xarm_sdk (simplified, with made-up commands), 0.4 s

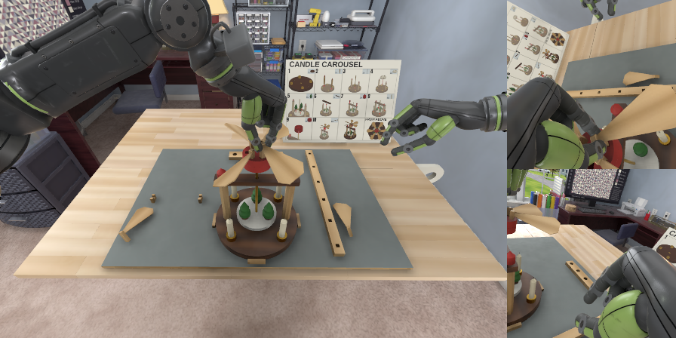R 472 -286 239, -2 55 -83, 72 59 37, 4, tips 15 33 124, 15 61 126, 7 43 74, -10 40 66, -22 39 59. L 428 -18 273, -9 -2 -100, -54 84 4, 0, tips 15 -38 124, 16 -55 125, 7 -45 63, -10 -43 55, -22 -42 50. Base. Head 0 42. Camera 107 -2 500, 74 0 -67, 0 -100 0
right.set_servo_cartesian([472.5, -285.5, 239.1, 156.0, -24.2, 139.8])
right.set_gripper_position(39)
right.move_thumb(14.8, 32.6, 124.5)
right.move_index(15.4, 60.6, 125.6)
right.move_middle(6.7, 43.4, 73.7)
right.move_ring(-10.0, 40.0, 65.9)
right.move_little(-21.8, 39.0, 59.5)
left.set_servo_cartesian([427.9, -18.2, 273.2, 177.9, -4.9, -147.3])
left.set_gripper_position(0)
left.move_thumb(15.1, -37.8, 124.0)
left.move_index(16.1, -55.4, 125.5)
left.move_middle(6.5, -44.7, 62.8)
left.move_ring(-10.0, -43.3, 55.4)
left.move_little(-21.9, -41.7, 50.4)
base.move(0.0, 0.0, 0.0)
head.move(0.1, 41.8)

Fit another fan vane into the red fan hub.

right.set_servo_cartesian([472.1, -285.4, 239.4, 156.0, -24.2, 139.8])
right.set_gripper_position(42)
right.move_thumb(14.7, 32.7, 124.4)
right.move_index(15.3, 60.4, 125.6)
right.move_middle(6.6, 43.3, 73.7)
right.move_ring(-10.0, 40.1, 65.8)
right.move_little(-21.5, 38.9, 59.5)
left.set_servo_cartesian([427.3, -17.7, 263.3, 177.9, -4.9, -147.3])
left.set_gripper_position(2)
left.move_thumb(17.6, -51.9, 118.9)
left.move_index(18.4, -41.3, 120.2)
left.move_middle(6.5, -44.8, 62.8)
left.move_ring(-10.2, -43.6, 55.2)
left.move_little(-21.4, -41.3, 50.7)
base.move(0.0, -0.1, 0.0)
